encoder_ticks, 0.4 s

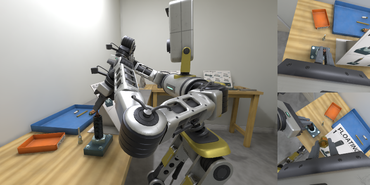R joints 115 33 -72 111 -84 94 -148, 406 -57 293, 45 21 -87, 72 -67 21, 28. L joints 84 33 -61 120 -115 97 57, 456 67 190, 56 -21 -80, -36 -93 0, 7. Torso joints 359. Base. Camera 343 614 364, -12 -97 -20, -99 12 0
3353,2421,1230,3313,1096,3121,364,28,3001,2424,1356,3413,742,3152,2695,7,359,0,0,2048

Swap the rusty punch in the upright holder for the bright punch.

3353,2421,1231,3313,1096,3121,364,18,3069,2390,1390,3340,797,3191,2664,0,359,0,0,2048
